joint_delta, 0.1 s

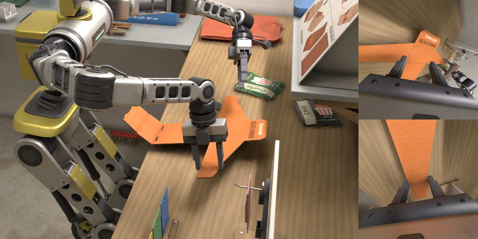R joints 110 48 -120 100 -94 73 -39, 493 -275 101, 18 -16 -97, 98 2 18, 50. L joints 82 45 -81 83 -63 60 40, 539 114 152, 13 -70 -70, 14 -69 71, 59. Torso joints 346. Base. Camera 631 -1392 950, -16 83 -53, 98 20 1

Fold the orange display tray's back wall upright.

R507500503508496507507497 B500500500
